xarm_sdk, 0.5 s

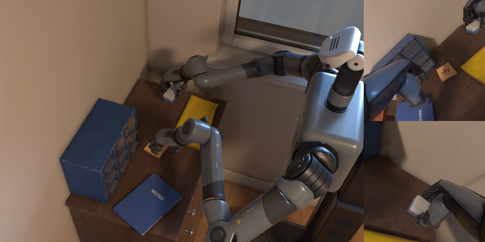R 642 -257 882, 0 -1 -100, 97 -23 1, 40, tips 17 18 123, 26 74 124, 6 75 124, -15 75 121. L 542 67 935, 3 -1 -100, -99 14 -3, 39, tips 17 -19 123, 26 -74 125, 6 -74 124, -15 -74 121. Camera 226 942 2187, 19 -62 -76, -95 -32 3
right.set_servo_cartesian([642.0, -256.6, 881.6, 179.6, 0.4, 76.8])
right.set_gripper_position(355)
right.move_thumb(16.7, 18.1, 123.4)
right.move_index(26.0, 74.4, 124.4)
right.move_middle(5.6, 75.1, 124.3)
right.move_ring(-15.1, 75.1, 120.9)
left.set_servo_cartesian([542.4, 67.1, 935.0, -178.2, -0.3, -98.1])
left.set_gripper_position(346)
left.move_thumb(16.8, -18.8, 123.2)
left.move_index(26.0, -74.3, 124.8)
left.move_middle(5.6, -74.5, 124.4)
left.move_ring(-15.0, -74.0, 121.4)

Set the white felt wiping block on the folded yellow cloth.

right.set_servo_cartesian([541.9, -211.8, 881.6, 180.0, 0.4, 85.6])
right.set_gripper_position(223)
right.move_thumb(17.3, 33.7, 120.4)
right.move_index(25.2, 64.7, 122.6)
right.move_middle(5.6, 70.6, 123.4)
right.move_ring(-15.1, 72.1, 120.3)
left.set_servo_cartesian([542.2, 67.0, 935.4, -178.2, -0.2, -98.1])
left.set_gripper_position(345)
left.move_thumb(16.7, -18.1, 123.7)
left.move_index(25.6, -74.3, 124.8)
left.move_middle(5.6, -75.0, 123.8)
left.move_ring(-15.2, -74.0, 121.4)
